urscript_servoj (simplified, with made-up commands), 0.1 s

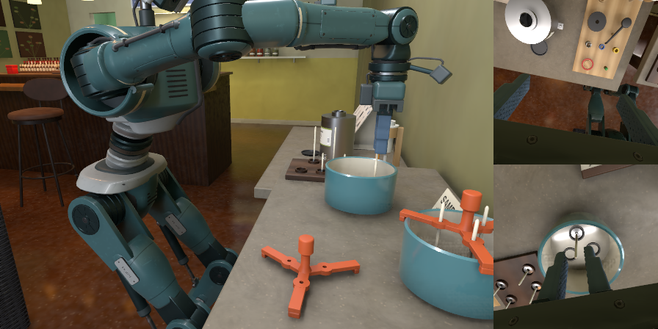R joints 105 21 -104 59 -73 89 -143, 591 -155 981, 0 2 -100, -1 -100 -2, 22. L joints -28 137 40 72 128 -104 14, 456 376 1193, 0 0 -100, 0 -100 0, 110. Torso joints 342. Base. Camera 513 -830 1148, -25 92 -31, 96 26 -1
right: servoj([1.8257, 0.3657, -1.8222, 1.0359, -1.2743, 1.5475, -2.4951])
right: rq_move(203)
left: servoj([-0.4806, 2.3861, 0.7042, 1.2602, 2.2385, -1.8092, 0.2496])
left: rq_move(0)
set_torso([0.342])
set_base([0.000, 0.000, 0.0000])

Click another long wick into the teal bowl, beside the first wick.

right: servoj([1.8842, 0.3262, -1.8257, 1.0437, -1.2289, 1.5828, -2.4509])
left: servoj([-0.4809, 2.3865, 0.7043, 1.2592, 2.2387, -1.8097, 0.2492])
set_base([0.000, 0.000, -0.0003])
